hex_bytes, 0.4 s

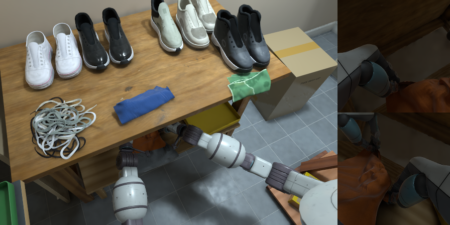R -35 1112 645, -38 89 23, -53 -42 74, 0, tips 20 53 152, 30 63 155, 6 60 154. L -198 1032 651, -14 56 82, 9 83 -55, 0, tips 22 -46 154, 30 -64 155, 6 -61 153. Base. Camera 1495, 1 83 56, 100 -1 0

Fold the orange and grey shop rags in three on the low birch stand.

800800800800800800FFF8008008008008008008008008007998A37FF7518087FFFFF800800800800800800800800800800800800
